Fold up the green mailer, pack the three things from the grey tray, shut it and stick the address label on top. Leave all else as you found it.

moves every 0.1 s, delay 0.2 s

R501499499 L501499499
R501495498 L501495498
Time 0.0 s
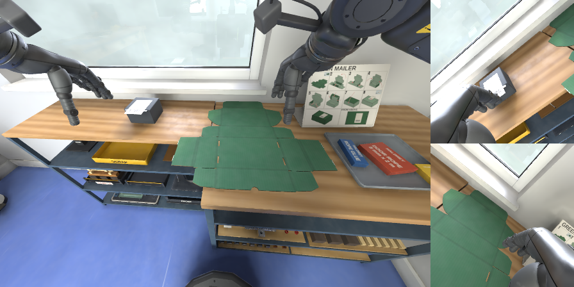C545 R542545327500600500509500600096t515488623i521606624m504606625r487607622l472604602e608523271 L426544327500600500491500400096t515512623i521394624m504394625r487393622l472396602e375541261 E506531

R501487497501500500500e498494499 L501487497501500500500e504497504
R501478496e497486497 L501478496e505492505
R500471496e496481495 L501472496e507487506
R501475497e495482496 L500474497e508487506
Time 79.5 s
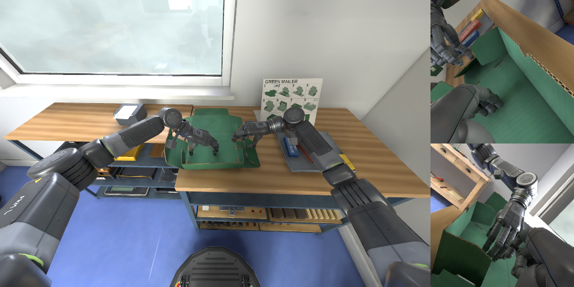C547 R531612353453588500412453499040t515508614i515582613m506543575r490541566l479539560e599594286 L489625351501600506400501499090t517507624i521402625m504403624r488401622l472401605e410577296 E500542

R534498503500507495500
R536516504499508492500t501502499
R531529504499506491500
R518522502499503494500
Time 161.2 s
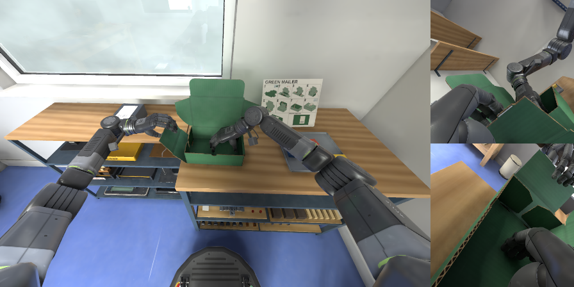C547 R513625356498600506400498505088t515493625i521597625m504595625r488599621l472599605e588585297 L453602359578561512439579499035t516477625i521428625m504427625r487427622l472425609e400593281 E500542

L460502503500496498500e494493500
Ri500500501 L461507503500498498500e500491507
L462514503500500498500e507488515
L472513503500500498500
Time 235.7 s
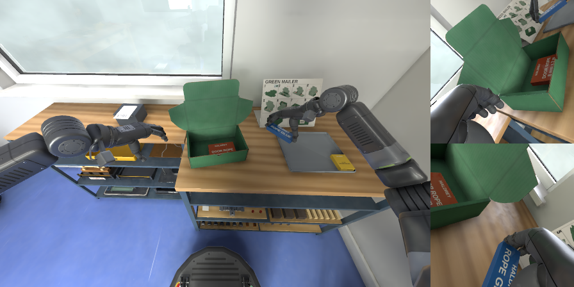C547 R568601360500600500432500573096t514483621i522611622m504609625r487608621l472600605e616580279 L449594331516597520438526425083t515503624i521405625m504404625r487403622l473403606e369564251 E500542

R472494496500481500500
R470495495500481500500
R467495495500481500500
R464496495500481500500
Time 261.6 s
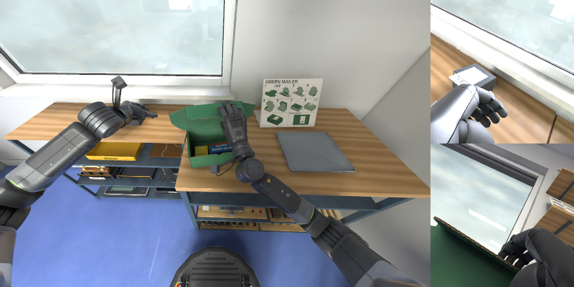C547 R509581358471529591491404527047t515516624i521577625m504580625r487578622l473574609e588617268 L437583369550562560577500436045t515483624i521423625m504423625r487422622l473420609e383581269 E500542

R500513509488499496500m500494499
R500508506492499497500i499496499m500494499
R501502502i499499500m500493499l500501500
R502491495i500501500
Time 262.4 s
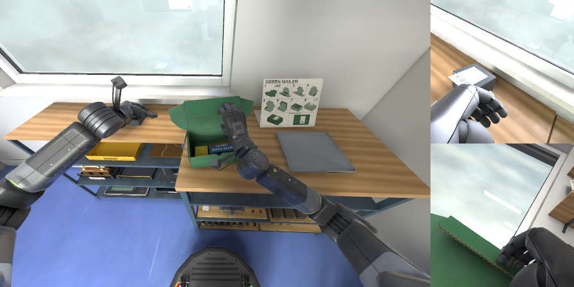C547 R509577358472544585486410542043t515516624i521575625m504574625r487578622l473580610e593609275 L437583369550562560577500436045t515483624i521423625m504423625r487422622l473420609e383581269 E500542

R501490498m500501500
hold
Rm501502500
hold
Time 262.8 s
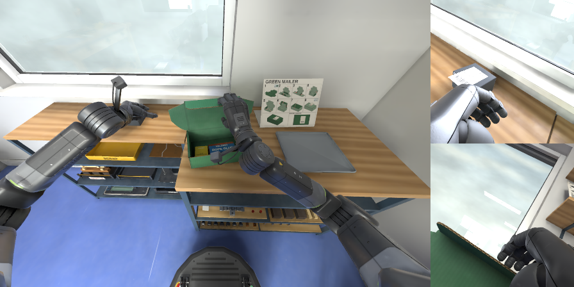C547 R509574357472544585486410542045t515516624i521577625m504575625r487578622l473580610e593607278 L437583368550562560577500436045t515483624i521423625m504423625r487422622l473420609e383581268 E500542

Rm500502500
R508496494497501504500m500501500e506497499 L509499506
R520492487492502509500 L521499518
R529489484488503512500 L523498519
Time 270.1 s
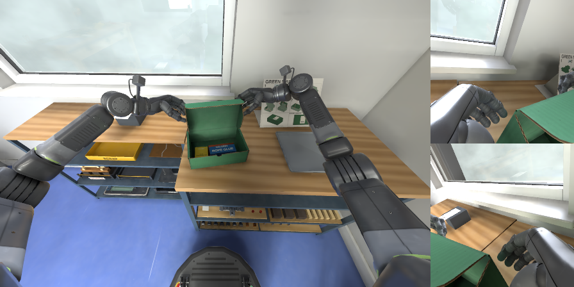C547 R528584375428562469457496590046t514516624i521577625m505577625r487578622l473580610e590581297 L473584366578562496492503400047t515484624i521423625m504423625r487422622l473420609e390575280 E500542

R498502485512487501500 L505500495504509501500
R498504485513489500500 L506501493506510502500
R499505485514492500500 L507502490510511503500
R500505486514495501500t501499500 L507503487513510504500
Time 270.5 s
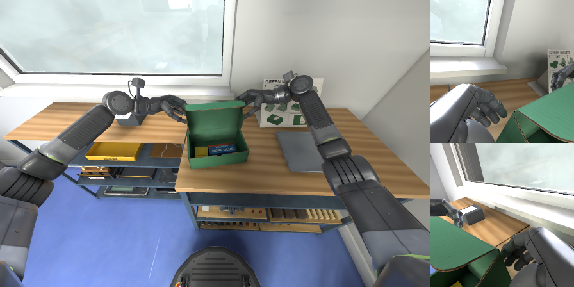C547 R527585370434567467443483580044t516518624i521577625m505577625r487578622l473580610e590583296 L474584364576564490480509403046t515484625i521423625m504423625r487422622l473420609e391577281 E500542

R501505486513496501500t501499501 L506504486513507504500t501499499
R501505487514496501500 L505505487513505503500
R501507486515496501500t500499500 L504505488513505503500
R501508486515496501500 L504505487514504503500e494504491
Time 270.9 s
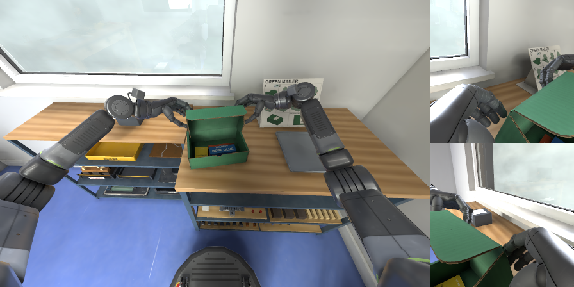C547 R528587365435572476438467571047t517516625i521578625m505577625r487578622l473580610e593590291 L476586359571570494468525409045t516483624i521423625m504423625r487422622l473420609e390580278 E500542

R500509486515496501500t499501500i501498501 L504506487515504504500
R500509486516497501500e508516484 L504508487515503504500t500499500
R500511487516498501500i501497500 L504508487515503504500
R500511488516498501500t499502500i500496500 L503508487515503504500t499499500
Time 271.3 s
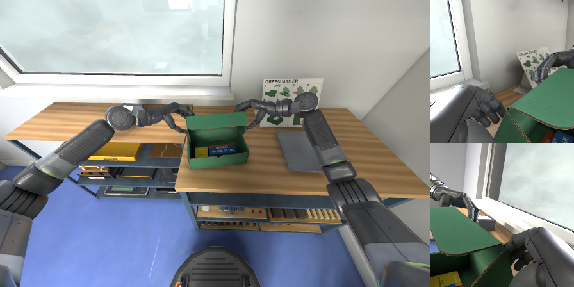C547 R528590361435575490435452559048t516515625i521579626m505577625r487578622l473580610e596596285 L477589355567574505461541418046t516484624i521423625m504423625r487422622l473420609e387582274 E500542

R500512488515498501500 L503509488515503504500
R500513488515498501500t499503499 L503510489515502504500
R501513490515499501500 L503510489516501504500t500498500
R500513491515499502500t500504499 L503510489515501504500
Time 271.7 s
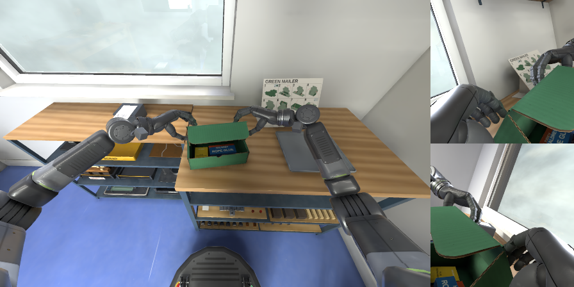C547 R529595357433574505435439545048t515514625i521578626m505577625r487578622l473580610e598603278 L478593351563576518455555430047t515485624i521423625m504423625r487422622l473420609e385584269 E500542

R500514491514500502500i500496499 L503511490514501503500t500497500
R500511493511500502500t500504500 L502512492514501502500t500497500
Ri500495499 L502512492515500502500
R499502499t501504500 L502509493512500502500t501496500
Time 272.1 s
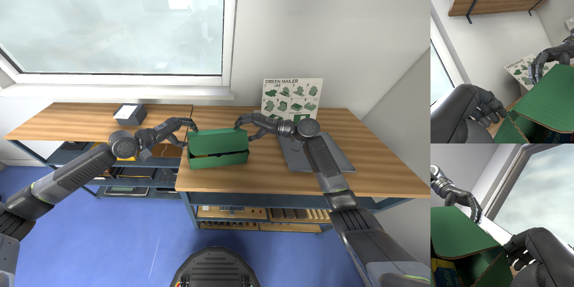C547 R529599354431570519437429532047t514515624i521578625m505577625r487578622l473580610e597610271 L479598347560573533451566443047t515485624i521423625m504423625r487422622l473420609e383587264 E500542

hold
Rt501505500 L501501498501500500500
Rt502505500 Lt502499501
Rt502505500 Lt502500501
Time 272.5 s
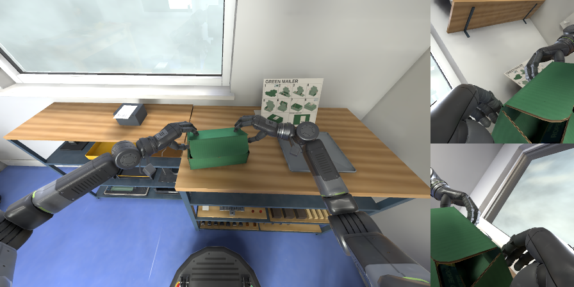C547 R529600354431570520437429531046t514515624i521576625m505577625r487578622l473580610e597610270 L479600346558570541450571451045t514482624i521422625m504423625r487422622l473420609e383589262 E500542

Ri500498500
Lt502501500i500501500
Ri500499500m499501500r500501500l500501500 L501499500
R507490503499498495500t502501500i500502501m499503500r500503500l500503500 L489491504498499499500t503501500
R518479508498496487500m500503500 L473480510497498498500t503501500i501502501
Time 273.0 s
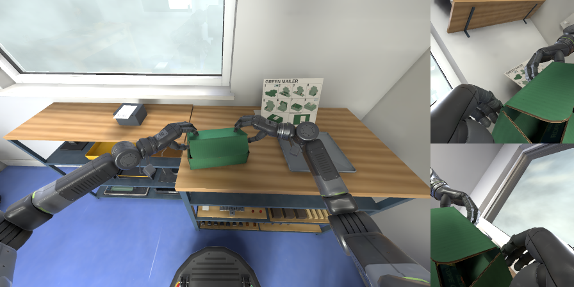C547 R529600354431570520437429531045t515516625i521576625m504577625r487578622l473580610e597610270 L479600346558570541450571450045t514482625i521422625m504423625r487422622l473420609e383589262 E500542

R521470509498496482500t501500499i500502500 L469479516493495497500
R515469504497497481500t499497500 L478486520488492495500t499501500i501500500e495482506
R507468499496498481500 L487494522485490494500i500499500
R501469495495499481500t499497500 L492497522485490494500
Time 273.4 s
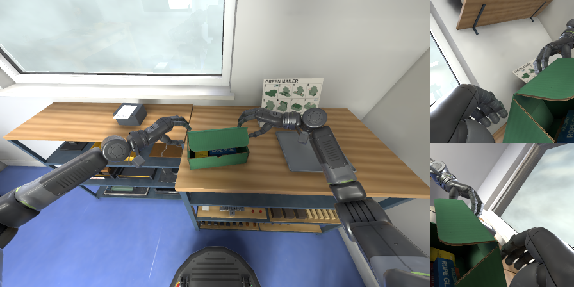C547 R535592357444582515424442529048t516517624i521580626m504580625r487581622l473583610e602597280 L470594351559571539455569443045t517483625i522424626m504423625r487422622l473420609e379581262 E500542

R497470493495500481500 L495500521485490494500
R494470491495501481500 L495500521485489494500
R490471490495502482500 L495500520485489494500
R485473490496504483500 L496499520485489494500
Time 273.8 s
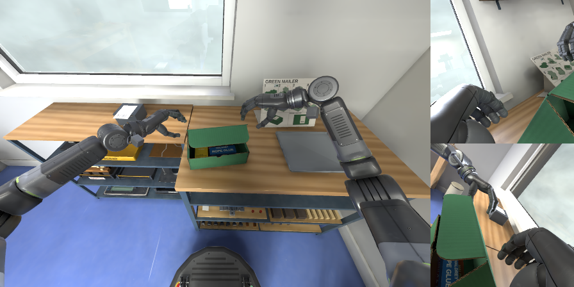C547 R536581355468594508411467532051t515514624i521580625m504580625r487581622l473583610e603583289 L467594360560573531470557424046t516484625i522422626m504423625r487422622l473420609e382581267 E500542

R478480491496508485500 L496500521485489494500
R471488492496513488500 L496501521485489494500
R465497494497516493500 L496500520485490494500
R463504496499518497500 L496501520485490495500
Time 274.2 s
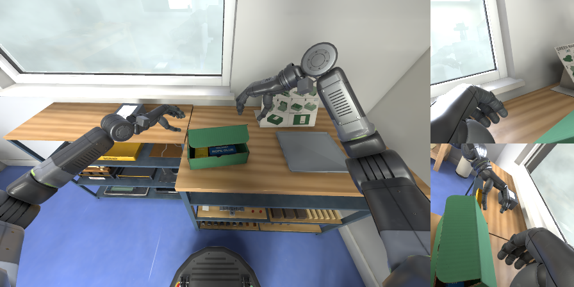C547 R528572351493600503410493544052t515513624i521580625m504580625r487581622l473583610e597571297 L465594370563574523490538408046t516484625i522422626m504423625r487422622l473420609e387583273 E500542

R462508496500519499500 L497501520486489495500
R461509496500519500500 L499502520486489495500
R460514495500518500500 L505504521485490494500
R459520495500515500500 L511508521485490494500
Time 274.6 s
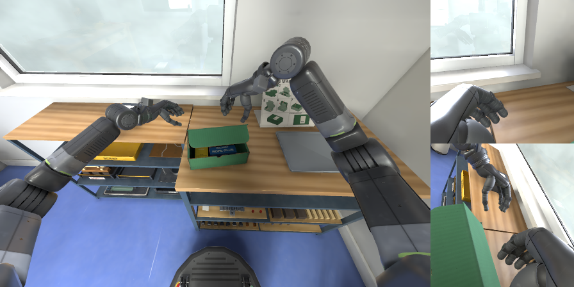C547 R513575349497600502425497566052t515513624i521580625m504580625r487581622l473583610e588571301 L463595378566573517506518402046t516484625i522422626m504423625r487422622l473420609e393583280 E500542

R470517496500509500500 L525514517489492496500
R487508498501504501500 L539519510494495498500
L549523505e531510516
L551524502e531511513
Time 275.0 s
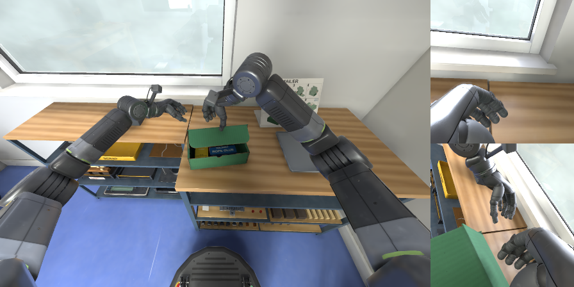C547 R501581348498600502435497576052t515512624i521580625m504580625r487581622l473583610e580573303 L471600385569571513517501401046t516484625i522422626m504423625r487422622l473420609e404584288 E500542

L547522502
L539519501
L525511501
Rt500501501 L512504499
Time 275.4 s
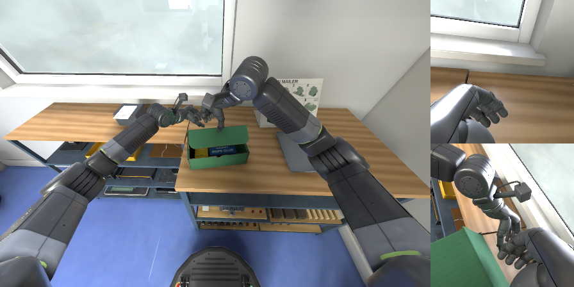C547 R500581348497600503436496576052t515513624i521580625m504580625r487581622l473583610e580574303 L490610387570571513518500402046t516484625i522422626m504423625r487422622l473420609e416589293 E500542

L502500499
hold
hold
R501504494500500500500 L500499493
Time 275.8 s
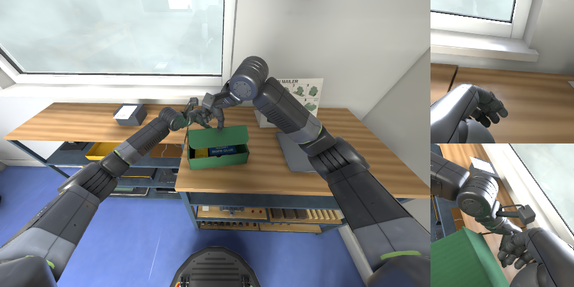C547 R500581348498600503436496576052t515513625i521580625m504580625r487581622l473583610e580574303 L494612387569571513518500402046t516484625i522422626m504423625r487422622l473420609e418590293 E500542

R501508490499500499500 L501499489
R501508488496500497500t499501499 L501498490
R501507489494500495500
R501508492499500499500
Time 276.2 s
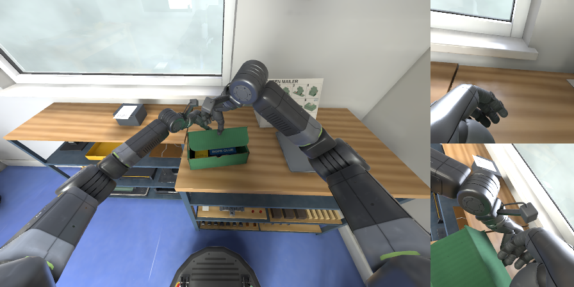C547 R501584345500600501436499577051t515514625i521580625m504580625r487581622l473583610e580575303 L494612384569571513518500402046t516484625i522422626m504423625r487422622l473420609e416591292 E500542

R502509495507500506500t500499500
R503510496511500509500e521519487
R503509496511500509500t501500500
R502508497510500509500
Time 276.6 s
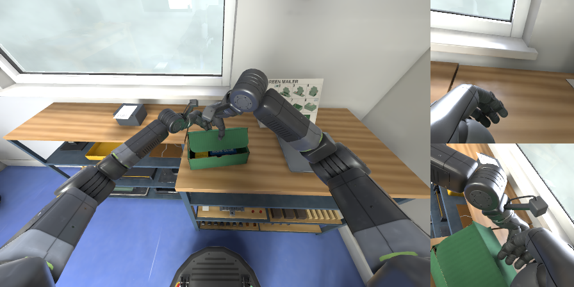C547 R501587343495600506436492576052t515513624i521580625m504580625r487581622l473583610e584579300 L495612384569571513518500402046t516484625i522422626m504423625r487422622l473420609e416591292 E500542

R501508498510500509500
R501509499511500509500
R501510500513500510500
R501509500513500511500
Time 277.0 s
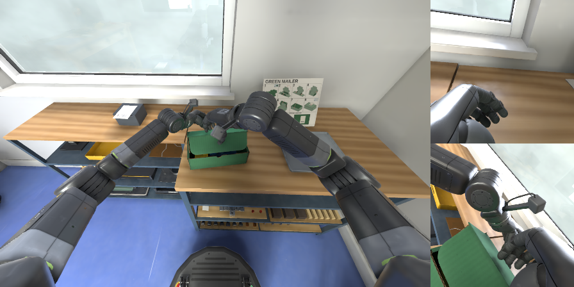C547 R501590343483597520438474574053t515512624i521580625m504580625r487581622l473583610e591587294 L494612384569571513518501402046t516484625i522422626m504423625r487422622l473420609e416591292 E500542

R501509499513500511500t500503501
R502511497513500511500t499503501
R501512496512500510500 Lt499500499
R501512495510500508500t499503500
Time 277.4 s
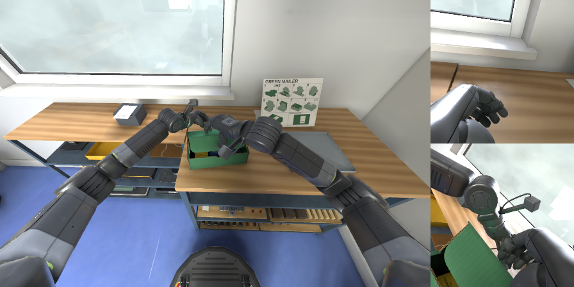C547 R501594343469588536443453567053t516512625i521580625m504580625r487581622l473583610e596597284 L494612384569571513518500402046t516484625i522422626m504423625r487422622l473420609e416591292 E500542

R501512494508500506500t498503500
R501511494505500504500
R500510495503500503500
R500506497502500501500t499502499 Lt499502500
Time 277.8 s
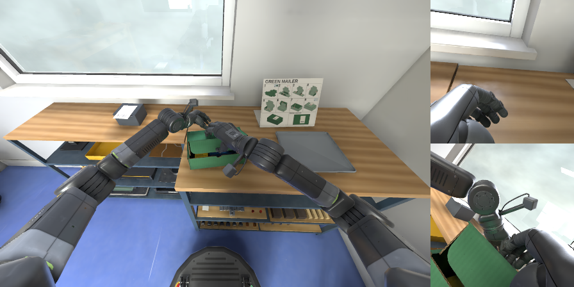C547 R501598341462581545448441562052t515514625i521582625m504580625r487581622l473583610e599605275 L494612384569571513518500402045t515483624i522422626m504423625r487422622l473420609e416591292 E500542

hold
Rt500502499i500497500
hold
Rt500502500i500496500 Lt499502501
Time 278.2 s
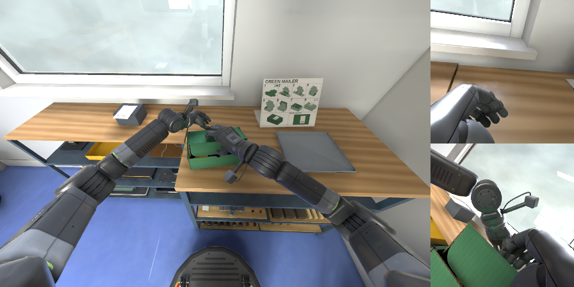C547 R501600341461579547449439561053t515513624i521582625m504580625r487581622l473583610e599606273 L494612384569571513518500402045t515483624i522422626m504423625r487422622l473420609e416591292 E500542

R500502499497499498500 Lt499503501
R499505497492499493500
R500506496489499490500i500495500
R500504497490500491500
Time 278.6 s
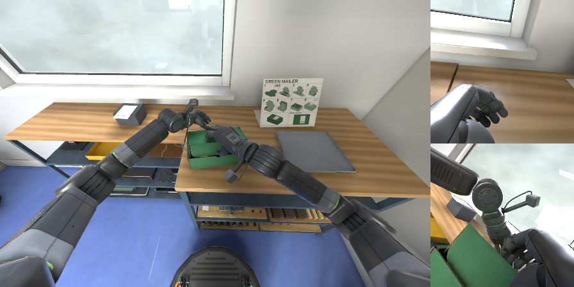C547 R501601340464583542446444563053t515512624i521582625m504580625r487581622l473583610e599604276 L494612384569571513518500402046t515484625i522422626m504423625r487422622l473420609e416591292 E500542

R500503498491500492500
R499503497492500493500t499503500 L500499499
R500502498492500493500i500496499
R500502498492500493500t499500500 Lt500501499
